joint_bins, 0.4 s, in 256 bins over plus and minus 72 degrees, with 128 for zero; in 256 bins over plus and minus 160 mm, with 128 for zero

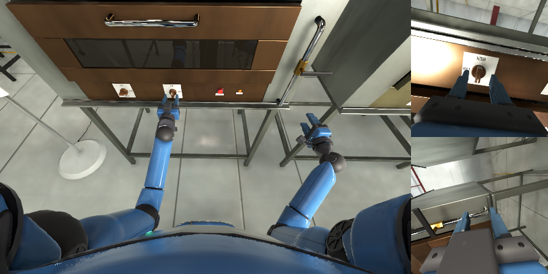R joints 40 2 109 57 -49 38, 574 -446 993, 99 0 -15, -15 1 -99, 47. L joints -5 8 96 -22 -14 21, 706 182 995, 100 1 0, -1 100 0, 47. Torso joints 647. Camera 101 1 1560, 55 1 -83, 2 -100 0

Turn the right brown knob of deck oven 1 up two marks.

128 128 128 128 128 128 126 128 131 124 131 128 125 19 128
